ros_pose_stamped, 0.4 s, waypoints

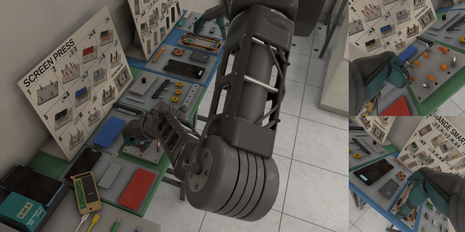R 158 -339 91, 0 0 -100, 100 0 0, 96, tips 15 -12 123, 21 106 124, 4 106 125, -13 107 122. L 289 235 46, 0 0 -100, -94 35 0, 0, tips 16 -36 124, 17 -58 126, 7 -43 68, -10 -41 60. Base. Camera 83 781 801, 13 -67 -73, -98 -21 2
right_pose: {position: {x: 0.1579, y: -0.3392, z: 0.0910}, orientation: {x: -0.707, y: -0.707, z: 0.000, w: 0.002}}
right_gripper: {position: 0.0960}
right_thumb: {thumb_x: 0.0150, thumb_y: -0.0121, thumb_z: 0.1231}
right_index: {index_x: 0.0211, index_y: 0.1057, index_z: 0.1242}
right_middle: {middle_x: 0.0040, middle_y: 0.1064, middle_z: 0.1253}
right_ring: {ring_x: -0.0125, ring_y: 0.1067, ring_z: 0.1216}
left_pose: {position: {x: 0.2891, y: 0.2351, z: 0.0463}, orientation: {x: 0.569, y: -0.822, z: -0.001, w: 0.001}}
left_gripper: {position: 0.0000}
left_thumb: {thumb_x: 0.0158, thumb_y: -0.0358, thumb_z: 0.1240}
left_index: {index_x: 0.0166, index_y: -0.0577, index_z: 0.1258}
left_middle: {middle_x: 0.0066, middle_y: -0.0434, middle_z: 0.0677}
left_ring: {ring_x: -0.0097, ring_y: -0.0411, ring_z: 0.0598}
base: {forward: 0.0000, left: 0.0000, turn_left: 0.000}

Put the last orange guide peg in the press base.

right_pose: {position: {x: 0.1579, y: -0.3393, z: 0.0910}, orientation: {x: -0.707, y: -0.707, z: 0.000, w: 0.002}}
right_thumb: {thumb_x: 0.0149, thumb_y: -0.0120, thumb_z: 0.1231}
right_index: {index_x: 0.0211, index_y: 0.1056, index_z: 0.1243}
right_ring: {ring_x: -0.0126, ring_y: 0.1067, ring_z: 0.1216}
left_pose: {position: {x: 0.2891, y: 0.2351, z: 0.0423}, orientation: {x: 0.569, y: -0.822, z: -0.001, w: 0.001}}
left_thumb: {thumb_x: 0.0164, thumb_y: -0.0408, thumb_z: 0.1226}
left_index: {index_x: 0.0168, index_y: -0.0520, index_z: 0.1241}
left_middle: {middle_x: 0.0066, middle_y: -0.0433, middle_z: 0.0684}
left_ring: {ring_x: -0.0097, ring_y: -0.0411, ring_z: 0.0597}
base: {forward: 0.0000, left: -0.0002, turn_left: 0.000}
